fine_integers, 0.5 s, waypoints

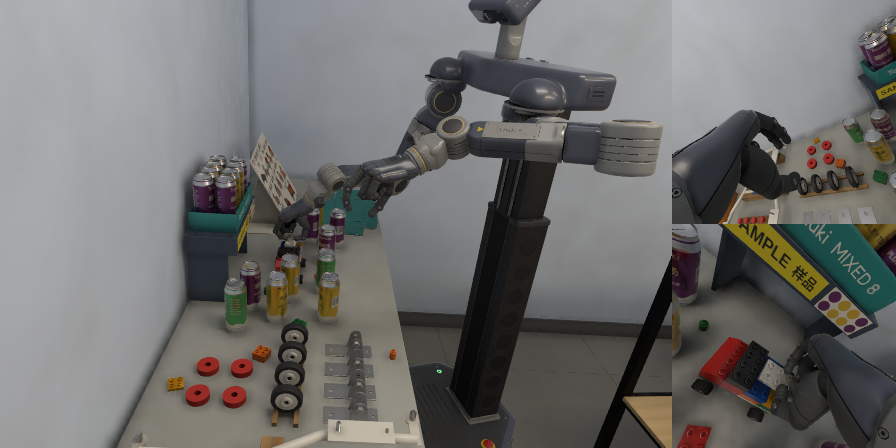R 558 -139 914, -1 0 -100, 96 -29 -1, 8, tips 17 31 107, 18 62 108, 6 44 68, -10 42 60, -22 41 54. L 492 269 1194, 37 0 -93, -93 0 -37, 41, tips 15 -19 124, 24 -75 126, 7 -75 126, -10 -40 66, -21 -39 60. Base. Camera 804 1122 1568, -27 -87 -42, -96 26 6
55778,-13871,91351,-25194,-18625,130,768,1741,3056,10666,1782,6233,10755,648,4415,6766,-986,4187,5967,-2164,4078,5410,49184,26891,119368,-20118,20115,-3864,4144,1502,-1854,12416,2375,-7506,12553,651,-7489,12573,-966,-4018,6569,-2118,-3873,5957,0,0,0

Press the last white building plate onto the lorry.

55753,-13854,90594,-25310,-18529,97,512,1741,3256,10566,1795,5927,10573,649,4416,6630,-1014,4147,5979,-2085,4062,5322,49182,26912,119365,-20119,20114,-3867,4265,1514,-1780,12427,2377,-7498,12554,649,-7484,12577,-969,-4028,6580,-2090,-3867,5949,1,-11,-1
